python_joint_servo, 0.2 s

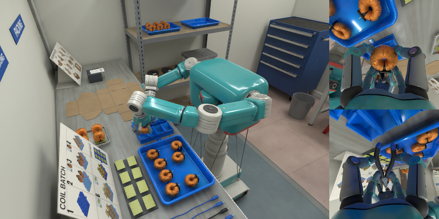R joints 61 31 -31 113 -120 85 156, 496 -32 937, 39 58 -71, -22 81 54, 41, tips 0 -33 122, 38 0 122, 0 22 121, -19 0 121. L joints 102 28 -72 54 -64 91 63, 542 29 951, -19 -29 -94, 95 19 -25, 56, tips 0 35 123, 36 0 122, 0 -34 123, -34 0 123. Torso joints 325. Base. Camera 795 757 1604, -37 -73 -58, -88 47 -2
right.servo_j([1.056, 0.545, -0.538, 1.981, -2.102, 1.476, 2.719])
right.gripper.move(0.041)
right.move_thumb(0.000, -0.033, 0.122)
right.move_index(0.038, 0.000, 0.122)
right.move_middle(0.000, 0.022, 0.121)
right.move_ring(-0.019, 0.000, 0.121)
left.servo_j([1.773, 0.486, -1.265, 0.947, -1.113, 1.593, 1.095])
left.gripper.move(0.056)
left.move_thumb(0.000, 0.035, 0.123)
left.move_index(0.036, 0.000, 0.122)
left.move_middle(0.000, -0.034, 0.123)
left.move_ring(-0.034, 0.000, 0.123)
torso.move(0.325)
base.move(0.000, 0.000, 0.000)

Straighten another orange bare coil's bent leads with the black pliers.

right.servo_j([1.055, 0.546, -0.534, 1.979, -2.106, 1.477, 2.730])
right.gripper.move(0.026)
right.move_thumb(-0.001, -0.022, 0.118)
right.move_index(0.016, 0.014, 0.116)
right.move_middle(-0.010, -0.009, 0.099)
right.move_ring(0.017, 0.006, 0.088)
left.servo_j([1.772, 0.493, -1.263, 0.960, -1.112, 1.594, 1.092])
left.gripper.move(0.041)
left.move_thumb(0.000, 0.015, 0.116)
left.move_index(0.009, 0.003, 0.112)
left.move_middle(0.003, -0.009, 0.114)
left.move_ring(-0.009, 0.003, 0.113)
